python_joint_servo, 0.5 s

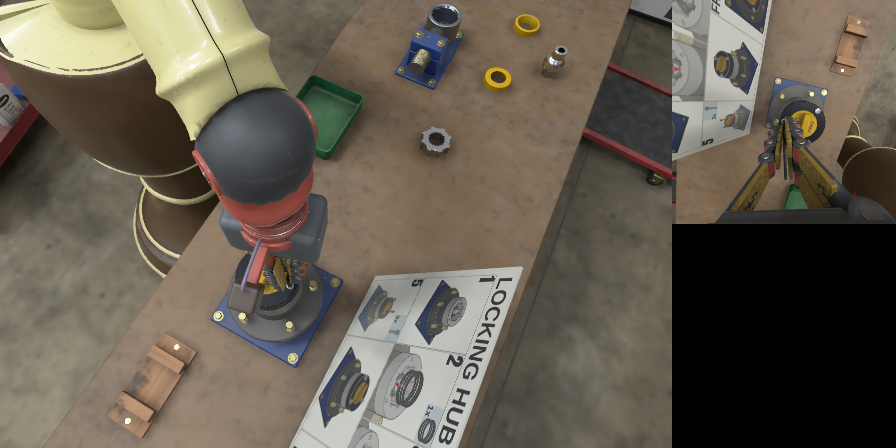R joints 35 17 29 86 -1 48 -133, 519 -344 187, 0 -1 -100, -99 -14 0, 4. Torso joints 257. Camera 629 -487 726, -13 38 -91, 94 35 1
arm.servo_j([0.611, 0.293, 0.501, 1.499, -0.012, 0.841, -2.315])
arm.gripper.move(0.004)
torso.move(0.257)

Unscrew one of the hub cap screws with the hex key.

arm.servo_j([0.609, 0.285, 0.484, 1.486, -0.008, 0.879, -1.592])
arm.gripper.move(0.000)
